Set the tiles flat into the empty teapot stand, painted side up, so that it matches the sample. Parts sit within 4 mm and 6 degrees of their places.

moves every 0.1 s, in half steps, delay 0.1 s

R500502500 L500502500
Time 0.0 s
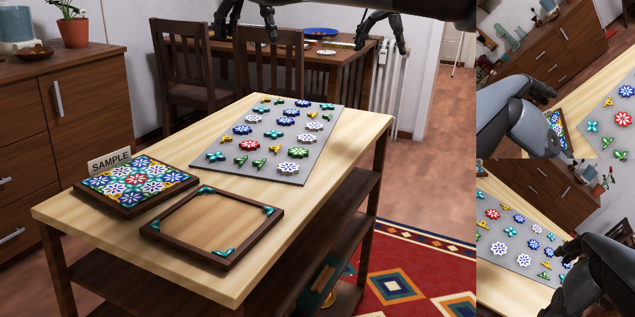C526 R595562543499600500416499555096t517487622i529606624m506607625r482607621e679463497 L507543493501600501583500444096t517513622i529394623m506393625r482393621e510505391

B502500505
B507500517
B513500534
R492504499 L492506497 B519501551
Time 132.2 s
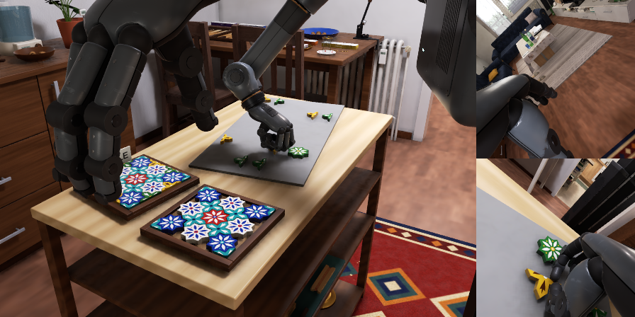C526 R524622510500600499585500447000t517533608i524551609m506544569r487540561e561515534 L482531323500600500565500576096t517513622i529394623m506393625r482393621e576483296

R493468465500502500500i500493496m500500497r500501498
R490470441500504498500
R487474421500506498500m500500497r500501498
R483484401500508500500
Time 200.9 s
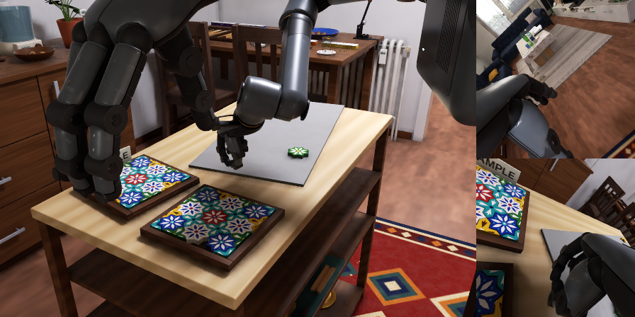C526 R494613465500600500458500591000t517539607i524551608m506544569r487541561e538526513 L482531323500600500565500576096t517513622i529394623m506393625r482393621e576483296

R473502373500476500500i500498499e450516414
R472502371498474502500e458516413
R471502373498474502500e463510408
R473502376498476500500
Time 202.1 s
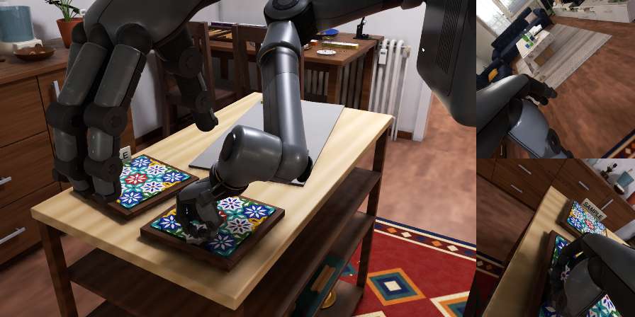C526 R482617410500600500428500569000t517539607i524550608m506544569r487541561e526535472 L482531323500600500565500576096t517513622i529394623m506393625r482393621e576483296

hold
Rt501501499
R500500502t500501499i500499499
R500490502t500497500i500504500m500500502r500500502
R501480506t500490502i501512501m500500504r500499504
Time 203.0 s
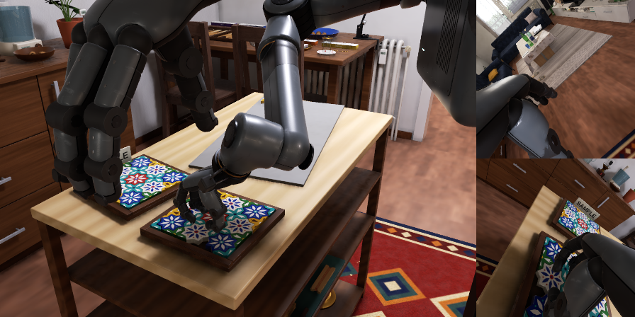C526 R484613418500600500432500573013t517525609i526567609m506544575r487540566e526532481 L482531323500600500565500576096t517513622i529394623m506393625r482393621e576483296

R523502610500522500500e516482587
R527504624500524498500e525484594
R529504627500524498500e535484598
R530502629502524500500e541480593
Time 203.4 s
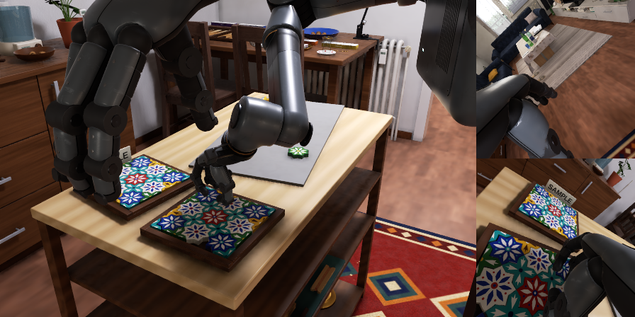C526 R489613444500600499445501583013t517526608i526567609m506544575r487540567e532529501 L482531323500600500565500576096t517513622i529394623m506393625r482393621e576483296

R529502627502526500500e546474589
R529502627500526498500e554472586
R529504627500524498500e559472579
R527504627502524498500e562470572
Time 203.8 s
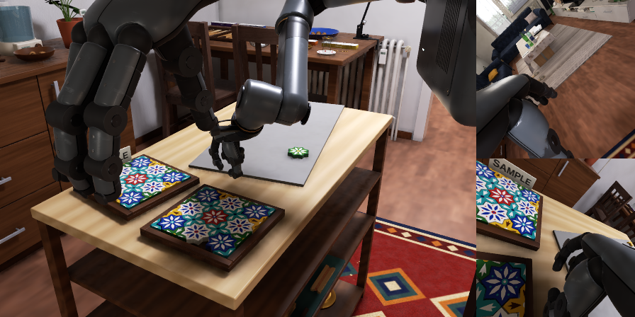C526 R495613471500600499461501592013t517526608i526567609m506544575r487540567e543524519 L482531323500600500565500576096t517513622i529394623m506393625r482393621e576483296

R528502629502524500500e568468568
R529502627500524500500e569466559
R529502627500526500500e569468551
R527502627500526500500e571468545
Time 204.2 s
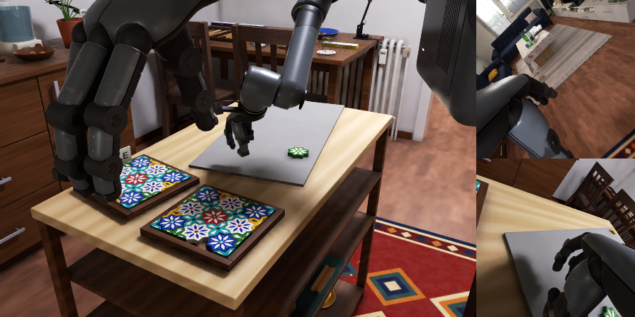C526 R501613499500600499478501598013t517526608i526567609m506544575r487540567e558518532 L482531323500600500565500576096t517513622i529394623m506393625r482393621e576483296

R528502629502524500500e563468536
R529502627502524498500
R529500627500524498500
R528500629500524500500
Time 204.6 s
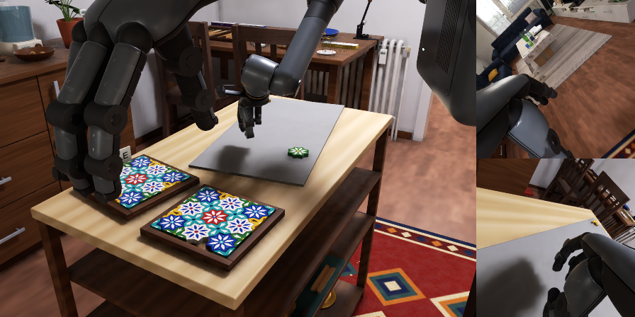C526 R507613526500600499496501600013t517526608i526567609m506544575r487540567e571513539 L482531323500600500565500576096t517513622i529394623m506393625r482393621e576483296

R528502629502526500500
R528502629502526500500e540478511
R527500627500524500500e529478506
R527500627500524502500
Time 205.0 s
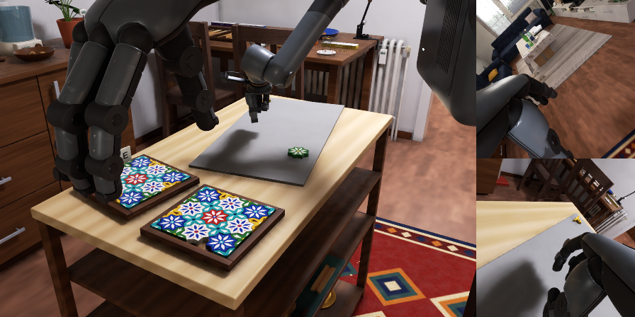C526 R512613551500600499513501599013t517526608i526567609m506544575r487540567e578510541 L482531323500600500565500576096t517513622i529394623m506393625r482393621e576483296

R530500629502524500500
R530500629502524500500
R528500629500524500500
R530502629500524500500e486510498
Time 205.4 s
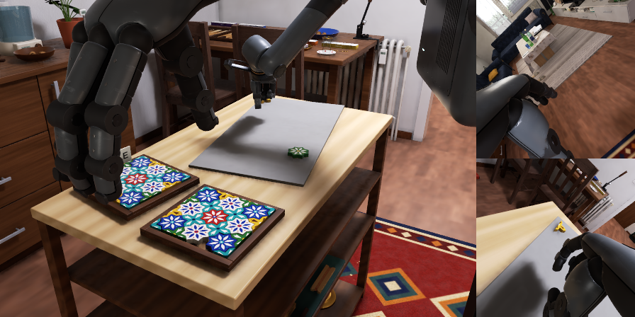C526 R518613579500600499531501595013t517526608i526567609m506544575r487540567e581510541 L482531323500600500565500576096t517513622i529394623m506393625r482393621e576483296

R527504627502524500500
R525510624502524502500
R523520610502520502500
R519524594502518500500
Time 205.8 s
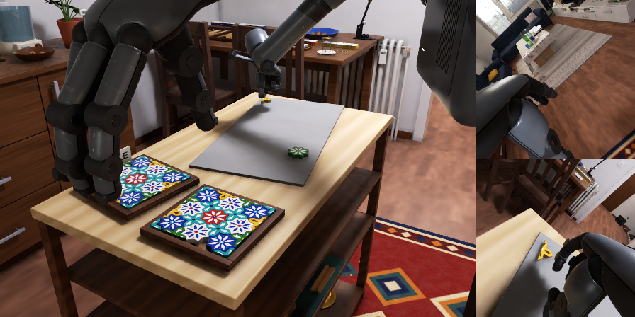C526 R524615605500600498547502588013t517525608i526567609m506544575r487540567e576515540 L482531323500600500565500576096t517513622i529394623m506393625r482393621e576483296

R512524571504514499500
R506522548504508499500
R504518528502504500500
R500514512
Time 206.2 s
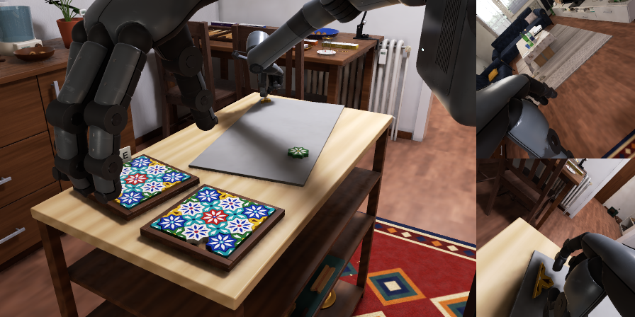C526 R527620620499600499555501583013t517525608i526567609m506544575r487540567e565534533 L482531323500600500565500576096t517513622i529394623m506393625r482393621e576483296

hold
R498506502
hold
hold
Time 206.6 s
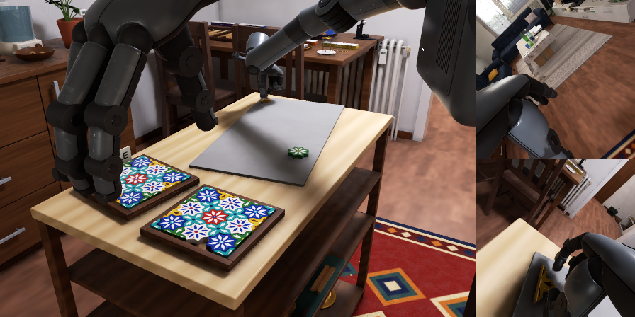C526 R527621620500600499555501583013t517525608i526567609m506544575r487540567e563537531 L482531323500600500565500576096t517513622i529394623m506393625r482393621e576483296

R498512500t500504500i499496500e473538467
R500516498t500505500i499495500e470548460
Ri499495500e485522480
Ri499495500
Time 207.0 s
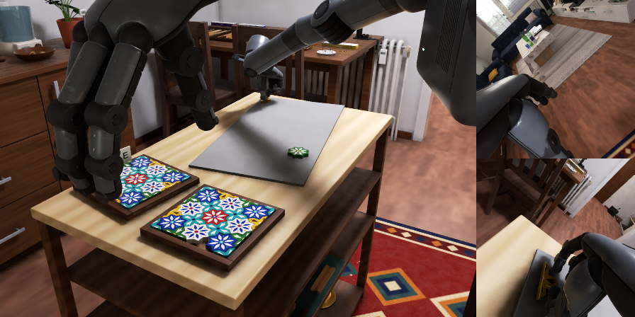C526 R527622620500600499555501583008t517529608i525563609m506544575r487540567e560543526 L482531323500600500565500576096t517513622i529394623m506393625r482393621e576483296

Rt500501500i499495500
Rt500501500i499494500
Rt500502500i499494500
Rt500504500i499494500
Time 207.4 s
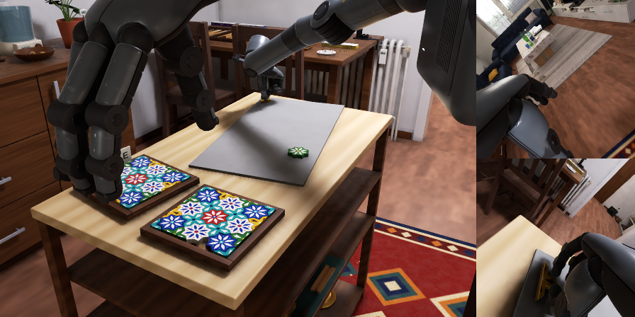C526 R528622620500600499555501583002t517531608i525556609m506544575r487540567e559543526 L482531323500600500565500576096t517513622i529394623m506393625r482393621e576483296

Rt500504499i499495499
Rt500505499
R495494505t500504500e513468524
R496484503t500504500e536424554
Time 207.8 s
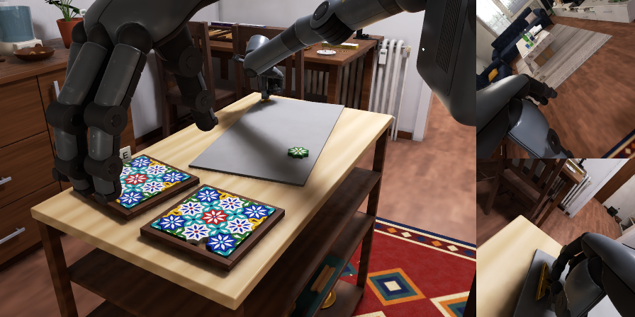C526 R527622620500600499555501583000t517537607i524551609m506544575r487540567e560541527 L482531323500600500565500576096t517513622i529394623m506393625r482393621e576483296

R502476488500498500500t500504500e553400565
R502474467500494500500t500505500e558402555
R490472443498490500500t501501499i500498499
R483476420498486500500t501501499i500497499m500500498r500500498
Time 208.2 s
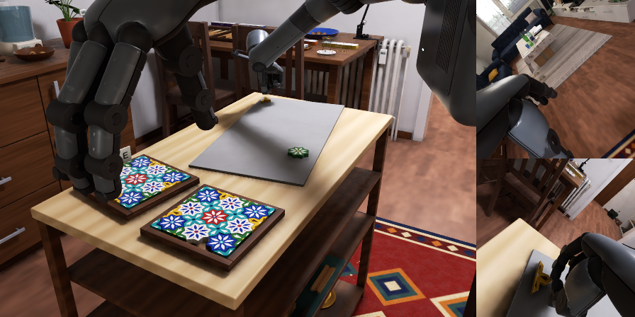C526 R527616616500600500553500585000t517540608i524551609m506544575r487540567e569526536 L482531324500600500565500576096t517513622i529394623m506393625r482393621e576483296

R476488398498480500500t501501499m500500497r500500497
R474498380498478500500m500500497r500500497
R470504371498476500500m500500497r500500497
R468506371498476500500m500500497r500501498
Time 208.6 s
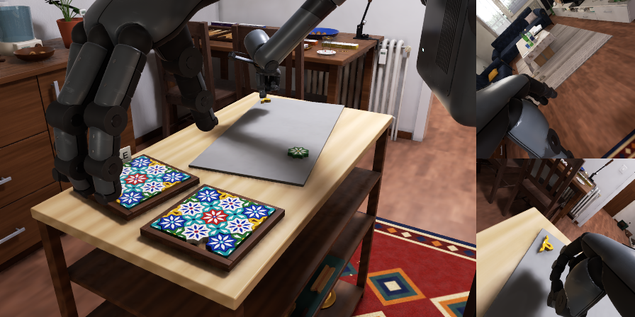C526 R521613589500600501538500593000t517539608i524550609m506544571r487540563e581511541 L482531323500600500565500576096t517513622i529394623m506393625r482393621e576483296

R468506369498474498500r500501498e508482501
R470506371498474498500e498482498
R471504373498476500500
R470504371498476500500
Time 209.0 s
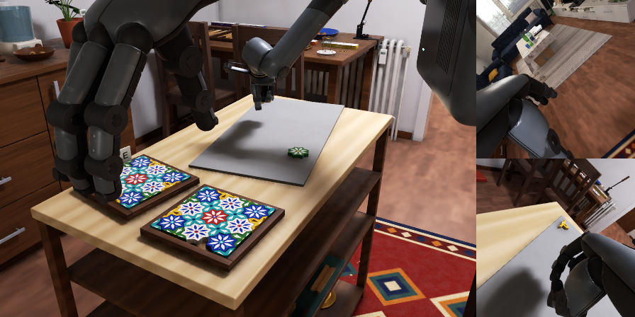C526 R515613562500600500520500598000t517539608i524550609m506544569r487541561e580509541 L482531323500600500565500576096t517513622i529394623m506393625r482393621e576483296

R470504371498476498500
R471506373498476498500
R471506373500476500500e460510489
R471504373500476500500e451510484
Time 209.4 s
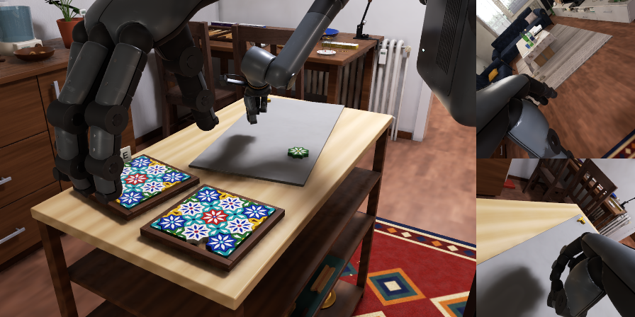C526 R508613534500600500502500600000t517539608i524550609m506544569r487541561e574512539 L482531323500600500565500576096t517513622i529394623m506393625r482393621e576483296

R470504371500476500500e445516479
R470504371500476500500e446522477
R471502373498476500500e437522468
R471504373498474498500
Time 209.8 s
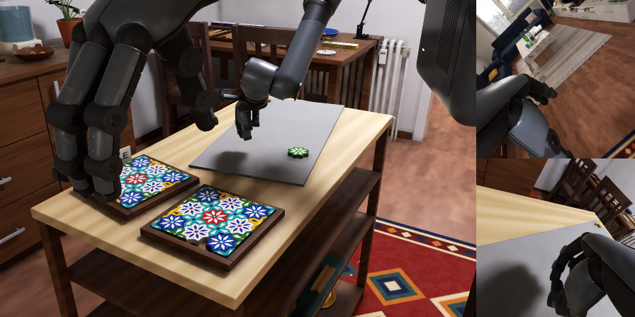C526 R502613506500600500484500599000t517539608i524550609m506544569r487541561e561517534 L482531323500600500565500576096t517513622i529394623m506393625r482393621e576483296

R471502373500474500500
R470504371500476500500e433524449
R470502371500476500500e431520441
R471504373500476500500e437522436
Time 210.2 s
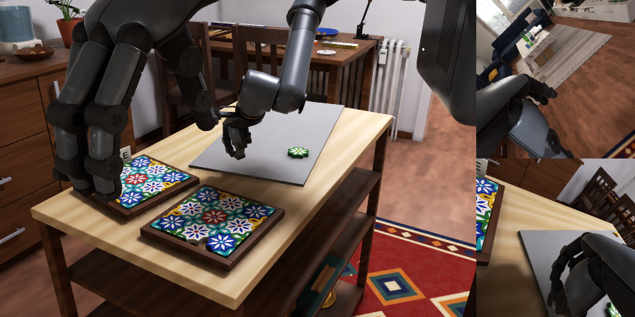C526 R496613479500600500466500594000t517539608i524550609m506544569r487541561e546523522 L482531323500600500565500576096t517513622i529394623m506393625r482393621e576483296

R471504373498476500500e442522431
R471502373498476500500e445520423
R471502373500476500500e448516416
R471502373500474500500e454516411
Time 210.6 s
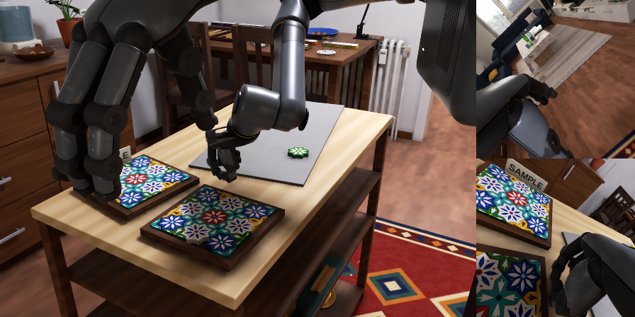C526 R490614451501600500450500586000t517539608i524550609m506544569r487541561e534528505 L482531323500600500565500576096t517513622i529394623m506393625r482393621e576483296

R470502371500474502500e462514410
R473502373498476502500t500501499e469514407
R474504382498478500500e478510412
R476506398498480500500e485506421
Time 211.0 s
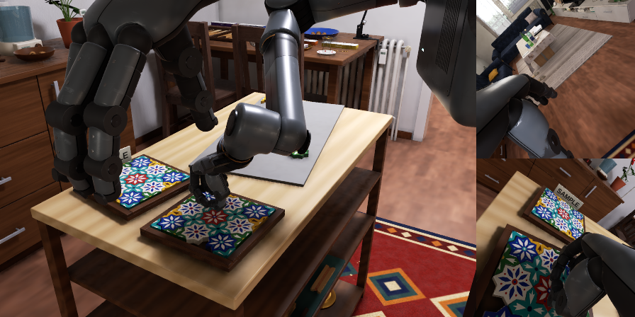C526 R484614424501600500435500576000t517539608i524550609m506544569r487541561e527532485 L482531323500600500565500576096t517513622i529394623m506393625r482393621e576483296

R481512422498484502500i500499499e491506437
R486520443498488502500
R491520467
R496514482498496500500
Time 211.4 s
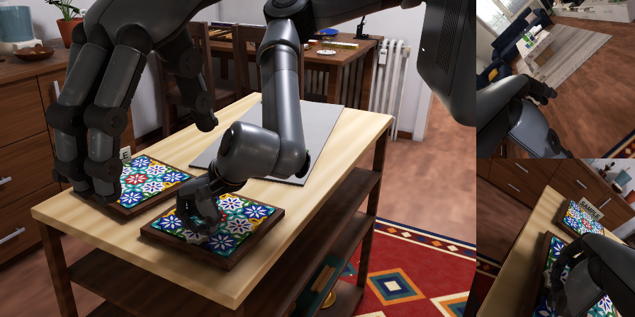C526 R481617411500600500429500570000t517539607i524550609m506544569r487541561e526535473 L482531323500600500565500576096t517513622i529394623m506393625r482393621e576483296

R499508494
R500506498
R500504500
Rt501502499i500498499
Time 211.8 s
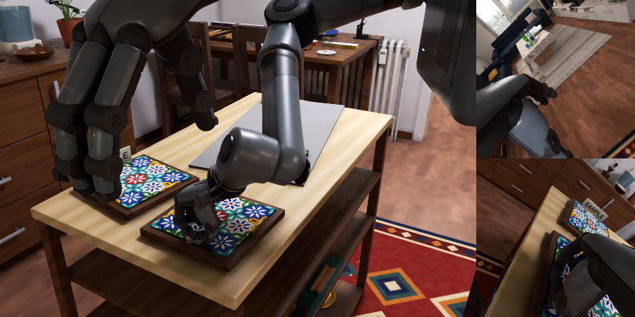C526 R481618410500600500428501569000t517539607i524550608m506544569r487541561e526535472 L482531323500600500565500576096t517513622i529394623m506393625r482393621e576483296

hold
R500494502t501500500i500501500r500500501
R501482504t500494501i501509501m500500503r500499503
R502478516500504500500t500488501i502515501m500500505r500499505
R508482531500506500500t499487501i501515500m500500505
R512490557502510500500t500492501e500482548
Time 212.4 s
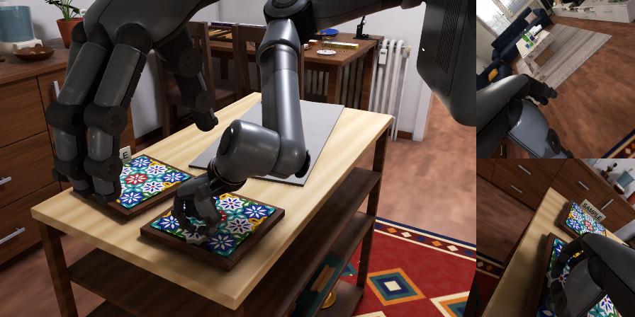C526 R481614412500600499429501571005t517531608i525561609m506544573r487540565e526533477 L482531323500600500565500576096t517513622i529394623m506393625r482393621e576483296

R517498578502514500500t500497500r500500501e504482562
R522502600500520500500t500499499i500501500e513484581
R528504617500524500500e523486596
R529504627500524498500e532482599
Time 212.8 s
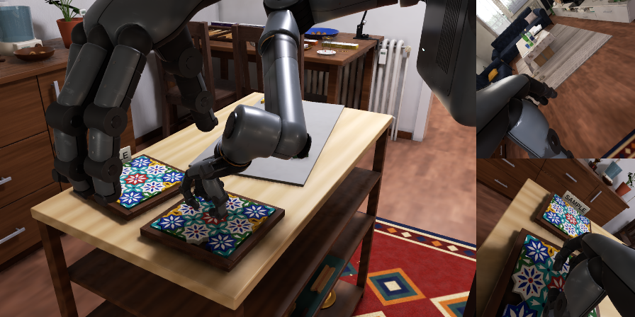C526 R485613431500600500438500578014t517525608i526567609m506544575r487540567e529530493 L482531323500600500565500576096t517513622i529394623m506393625r482393621e576483296

R530502631500524498500e539480598
R530502629500524500500e545476591
R530504629502526500500e550474586
R529502627502526498500e555474579
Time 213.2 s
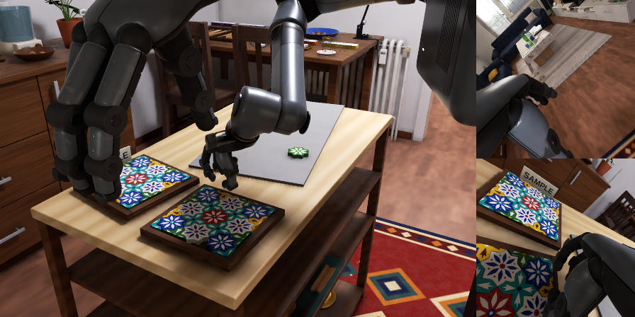C526 R491613459499600499453500588014t517525608i526567609m506544575r487540567e539526513 L482531323500600500565500576096t517513622i529394623m506393625r482393621e576483296

R529502625502524498500e561472575
R528502629500524500500e566468570
R527504627500524500500e567468562
R530502629502524500500e570470555
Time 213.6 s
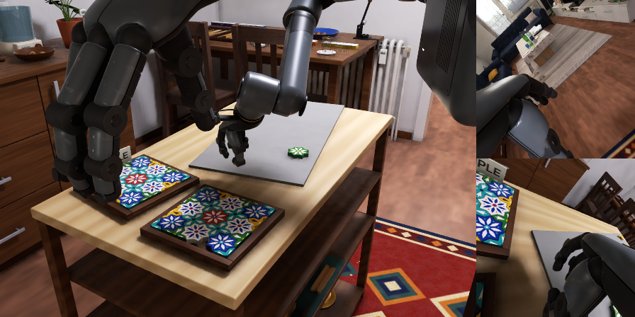C526 R497613486500600499470501595014t517525608i526567609m506544575r487540567e552521528 L482531323500600500565500576096t517513622i529394623m506393625r482393621e576483296

R529500627502524500500e567468545
R529502627500524498500e570466541
R529502627500524498500e563470534
R528502629500526500500e560470526
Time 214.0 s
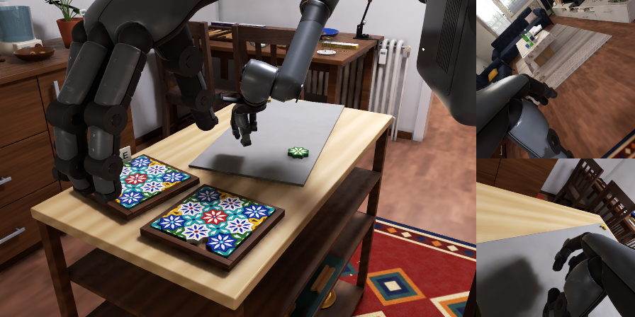C526 R504613514500600499487501599014t517525608i526567609m506544575r487540567e567515537 L482531323500600500565500576096t517513622i529394623m506393625r482393621e576483296

R527502627500524500500e555474521
R530502629502524500500e549478516
R529500627502524500500e544482512
R529500627500526500500e538482509
